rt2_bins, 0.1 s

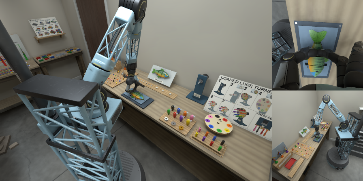R 539 -50 42, 0 0 -100, 90 -45 0, 0, tips 0 -12 156, 30 119 162, 0 7 158, -30 124 158. Base. Camera -378 -411 773, 76 27 -59, 30 -95 -4

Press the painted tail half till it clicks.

0 128 128 126 128 128 128 255 128 128 128 128 128 128 128 128 128 128 128 128 128 128 128
